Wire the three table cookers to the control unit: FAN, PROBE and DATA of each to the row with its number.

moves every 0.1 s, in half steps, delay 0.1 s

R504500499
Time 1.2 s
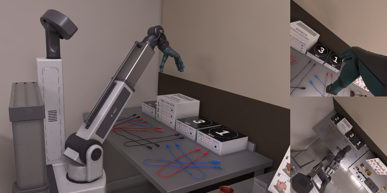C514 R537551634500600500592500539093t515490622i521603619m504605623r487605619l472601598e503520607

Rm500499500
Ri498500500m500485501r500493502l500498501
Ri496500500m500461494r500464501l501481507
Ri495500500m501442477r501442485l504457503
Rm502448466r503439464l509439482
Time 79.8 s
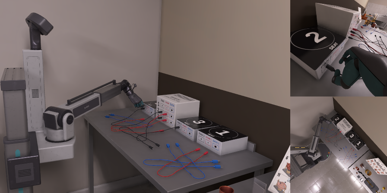C514 R495652789532590529559505419006t517529604i518566605m507533574r492529569l483531560e449611774

R490504398498516502500r500501503l500500506
R490504396498518502500m500501503r500501503l500500505
R490504394497520503500m500501503r500501503
R490508396497518503500r500501503
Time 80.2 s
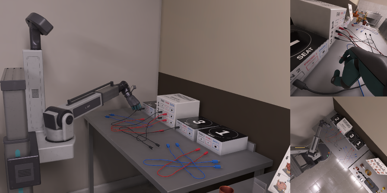C514 R493653766534591525548506413008t518528604i518567605m507534582r492531574l482530567e447611758

R496516413498516502500m500501503r500500502l500501502
R501524436498512502500m499501503r500500502
R507526466
R508524490m500501502l500501502
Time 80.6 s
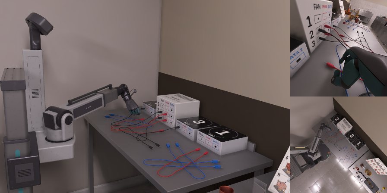C514 R492657749535591520539506408009t518528604i518567605m506536585r492531577l482531569e447614743

R506514501
R504504501
hold
hold
R508504498
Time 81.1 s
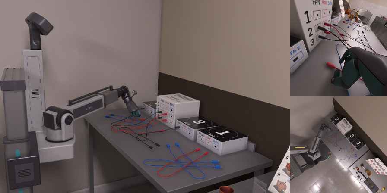C514 R493659749535592520539505408009t518528604i518567605m507536586r492531578l482532570e448616743

R515510501
R523518503
R528522504
R523522501
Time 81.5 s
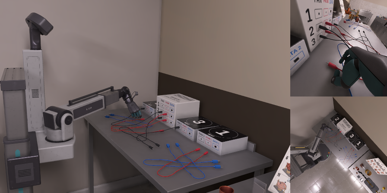C514 R495662749535592520539505408009t518528604i518567605m507536587r492531578l482532570e450618744

R515522501500498500500
R509520502
R506516501
R504508499
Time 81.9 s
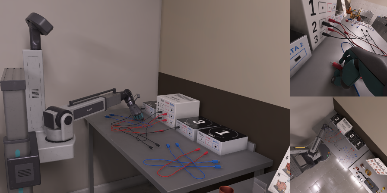C514 R499667750535592520540505408009t518528604i518567605m507536587r492531578l482532570e453622744

Ri499501502
Rt500502500i499500502
Rt500505500i500497501
hold
Rt500504500i500496501
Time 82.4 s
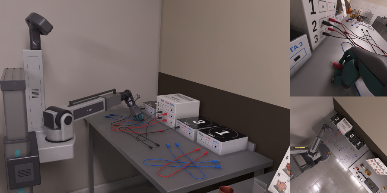C514 R499667750535592520540505408006t518529604i518565604m507536587r492531578l482532570e453623744

Rt500503500i500497501
Ri500497500
Rt500502500i501496500
Rt500501499i500498500
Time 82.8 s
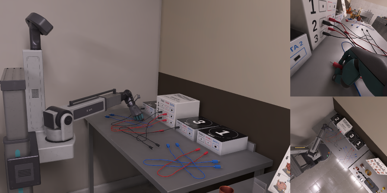C514 R499667750535592520540505408000t518534604i519560603m507536587r492531578l482532570e453623744

Rt501507496i502492496m500499497r500499496l501500497
Rt501513492i502488492m500498496l502499496
Rt502514492i503487491m500498496r500499496
R502494500t501514493i501487492m500498496r500499496l502500496
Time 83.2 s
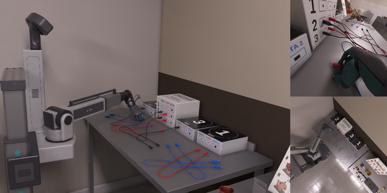C514 R499667750535592520540505408000t518535603i521558603m507535584r492531576l482531568e453623744

R502486500t502515492i500486492m500498496r500499496l501499496
R502476498t501511495i502490495m500499496r500499496l501499496
R502468498t500506497i501493497m500499496r500499496l501499496
R502472500t501506496m500499496r500499496l501500496
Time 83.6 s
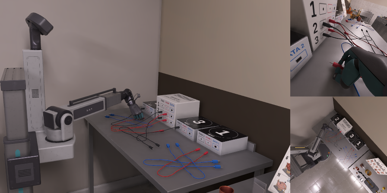C514 R499664750535592520540505408000t518536604i519558604m507533580r492529572l483530563e453621744

R502482500m500499496r500499496
R502490500i502492495m500499496r500499496
Rm500499496r500500496l500501499
hold
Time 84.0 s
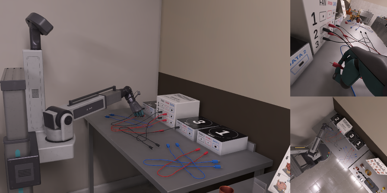C514 R499660750535592520540505408000t518536604i519559604m507532575r492528568l484530559e453617744

Rm500500497r500500497l500501499
hold
R500494508t500506497m500501498r499500497
R498486521
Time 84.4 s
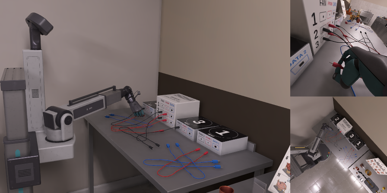C514 R499660750535592520540505408000t518536604i520559604m507532571r492528565l483531557e453617745

R498474539500496502500
R496466560500494502500
R492474579500494500500
R492490588500494500500
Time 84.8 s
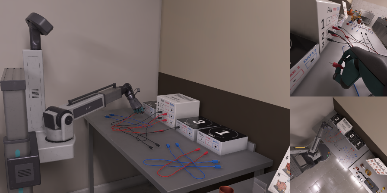C514 R498655759534592521542505409000t518536604i520559604m507532570r492528564l483531557e453612752

R497508572500494502500t501508496i501490494
R500518549t501506496i501491494
R505522525t501506497i501492495
R506522509500498500500
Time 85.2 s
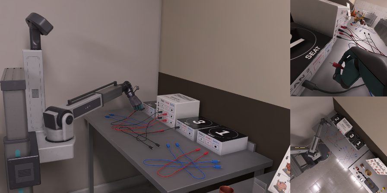C514 R497655775532592521545505411000t518536604i519559604m507532570r492528564l483531557e453612766

R504514499
hold
hold
hold
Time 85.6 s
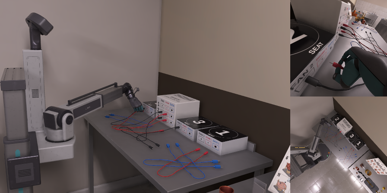C514 R497659776532592522546505411000t518536604i519559604m507532570r492528564l483531557e453615767

R511500506502500500500
R521500510502502500500
R525500511502502500500
R522498510
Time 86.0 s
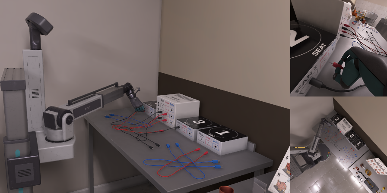C514 R500659778533592522545506411000t518536604i519559604m507532570r492528564l483531557e455615768

R518498506
R511500504
R507500503
R507500503
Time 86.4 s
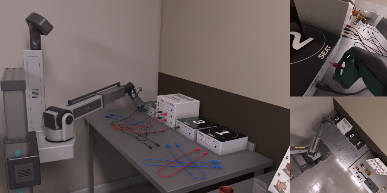C514 R503659779533592523545506411000t518536604i519559604m507532570r492528564l483531557e458615770

R509500502
hold
R504500501i502491494
Rt502508496i503489493
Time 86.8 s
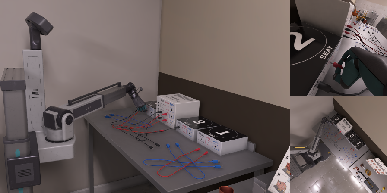C514 R504658780533592523545506411000t518536604i519559604m507532570r492528564l483531557e459615771

R504500499t502510495i503488492
Rt502512493i501486490
Rt502514491i499486490
Rt502513492i502488493
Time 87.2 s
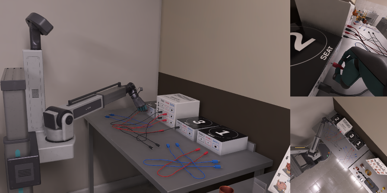C514 R504659780533592523545506411000t518535605i519557603m507532570r492528564l483531557e460615771

Rt502509494i502492495
R504498499
R507500503i501491495
R509500504t502511493i501489493
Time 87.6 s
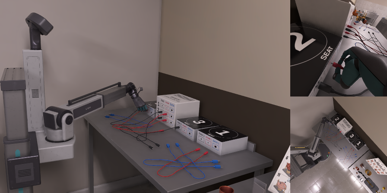C514 R505658780533592523545506411000t518536604i521558603m507532570r492528564l483531557e460615771

R511502504t502513492i501487492
R513502503t502515490i502486490
R513502503t503517489i503484489
R515502505t504519487i504483487
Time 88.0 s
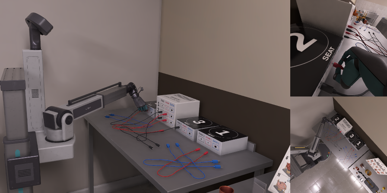C514 R506658781533592523545506411000t517536604i519558603m507532570r492528564l483531557e461615772

R515502505t505521485i504481486
R513502505500500500500
R513502505i504482487
hold
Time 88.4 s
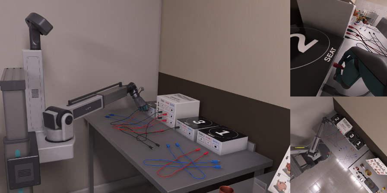C514 R507658781533592523545506411000t516537604i519557602m507532570r492528564l483531557e462615772

Rt504520485
hold
hold
R507502503
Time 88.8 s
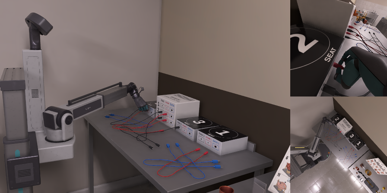C514 R507658781534591523544506411000t515537604i519557602m507532570r492528564l483531557e462615773

R504502499t504516489i503485490
R504500499t501506497i501495497r500500499
R504500499t499500500i500501500r500500499
Rt500499499r499500500
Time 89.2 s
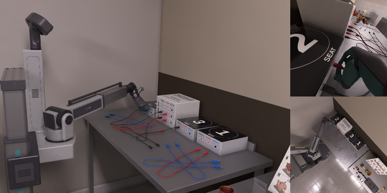C514 R507658781533591523545506411000t515536605i519559603m507532570r492528564l483531557e462615772

Rt500499499r499500500
Rt500499500i499500500r500500499
Rt500497500i499502501r500500499
Rt501493499i499507502m500500504r500500503l500499504
Rt502491500i499509502m500501507r500501506l499500505
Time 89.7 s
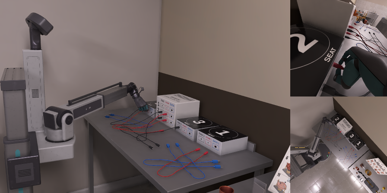C514 R507658781533592523545506411000t515533605i519561603m507532570r492528565l483531557e462615772

Rt502495500i499506502m500502512l500500509
Rt501499500m500502511r500503506l500501505
Rt501501499m499503508r500502505l501500506
Ri500499500m499501503r499502504l500500505
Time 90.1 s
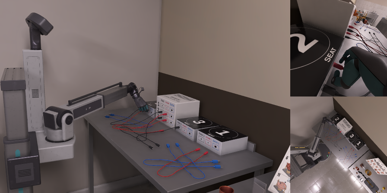C514 R507659781533592523545506411009t517527604i518568605m507534582r492530573l482531564e462615772

R500500498m500501503r499501503l500500504
R497498497m500501503r500500502
R493490495l500501502
R490480490r500500501
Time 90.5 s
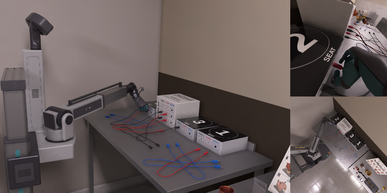C514 R506658781533592523545506411009t518528604i518567605m506536586r491531577l482531568e462615772

R487470478
R488464462l500501502
R502470434
R518480410
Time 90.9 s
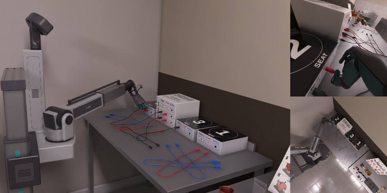C514 R504652774533592523545506411009t518528604i518567605m506536587r491532578l482532570e459610767

R525482398
R527484398
R527486396
R525488397
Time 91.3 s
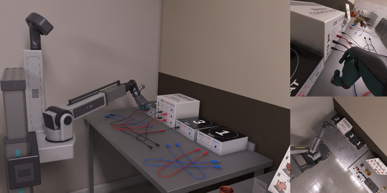C514 R509648752533592523545506411009t518528604i518567605m506536587r491532578l482532570e462606748

R527494394
R527500394
R527504394
R527510396
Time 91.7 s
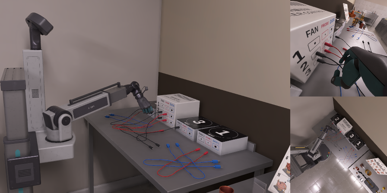C514 R515647729533592523545506411009t518528604i518567605m506536587r491532578l482532571e465606727

R527516396
R525518397
R525520397498502498500
R525522398
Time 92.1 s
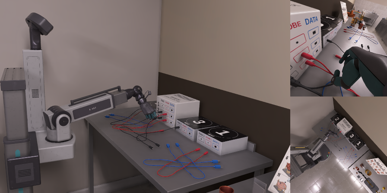C514 R520650706533592523545506411009t518528604i518567605m506536587r491532578l482532571e468608706

R525526417
R524532440
R518532470
R512526491
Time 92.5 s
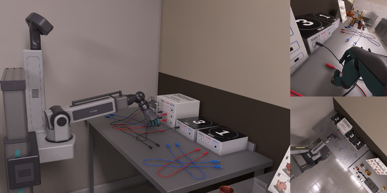C514 R525657690533592522545505411009t518528604i518567605m506536587r491532578l482532571e472614691

R506516501
hold
hold
hold
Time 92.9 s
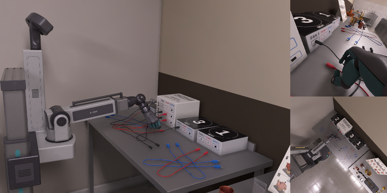C514 R526659690534592522544505411009t518528604i518567605m506536587r491532578l482532571e473617691

R506504501
R513510503
R522516508
R524522509
R520524506
